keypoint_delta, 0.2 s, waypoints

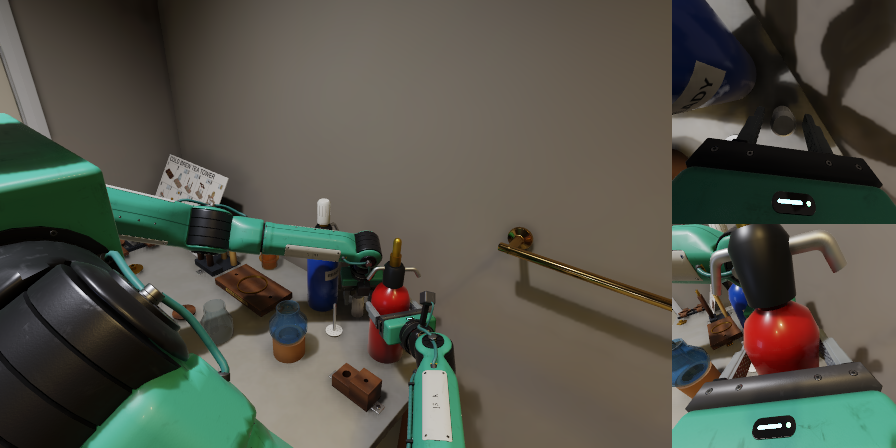R 143 556 702, -27 16 95, 96 0 28, 89. L 82 651 840, -3 96 29, 100 0 8, 56. Base. Camera 700, 1 44 90, 100 -3 0

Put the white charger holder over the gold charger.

R500499500517501505484501495 L500499500500500500500501500 B500500500
